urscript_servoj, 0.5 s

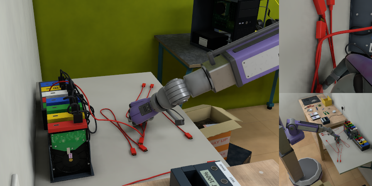R joints 28 65 48 -53 -37 3, 508 -377 15, -36 -65 -67, 93 -28 -22, 1, tips 19 33 123, 16 62 122, 7 37 87, -9 31 79, -18 32 70. Torso joints 705. Base. Camera 1085 437 604, -52 -74 -43, -82 57 2
servoj([0.4872, 1.1415, 0.048, -0.9165, -0.6518, 0.0512])
rq_move(252)
set_thumb([0.019, 0.033, 0.123])
set_index([0.016, 0.062, 0.122])
set_middle([0.007, 0.037, 0.087])
set_ring([-0.009, 0.031, 0.079])
set_little([-0.018, 0.032, 0.070])
set_torso([0.705])
set_base([0.000, 0.000, 0.0000])

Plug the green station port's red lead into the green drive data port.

servoj([0.4909, 1.0876, 0.033, -1.1605, -0.5467, 0.3831])
rq_move(255)
set_thumb([0.016, 0.035, 0.121])
set_index([0.016, 0.062, 0.123])
set_ring([-0.009, 0.031, 0.078])
set_little([-0.018, 0.033, 0.070])
